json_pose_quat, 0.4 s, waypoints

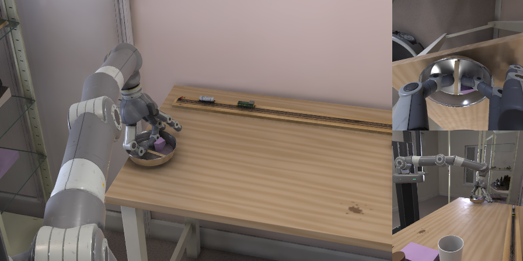R 474 626 22, 10 -18 -98, 87 49 0, 12, tips 0 -19 158, 30 116 164, 0 16 160, -30 119 162. Camera -107 -823 1131, 38 74 -56, 88 -48 -4
{"arm": {"position": [0.474, 0.626, 0.022], "rotation": [0.089, 0.504, 0.857, -0.054], "gripper": 0.012, "thumb": [0.000, -0.019, 0.158], "index": [0.030, 0.116, 0.164], "middle": [0.000, 0.016, 0.160], "ring": [-0.030, 0.119, 0.162]}}

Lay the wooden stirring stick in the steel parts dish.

{"arm": {"position": [0.473, 0.625, 0.055], "gripper": 0.023, "thumb": [0.000, -0.027, 0.158], "index": [0.030, 0.124, 0.158], "middle": [0.000, 0.025, 0.160], "ring": [-0.030, 0.125, 0.157]}}
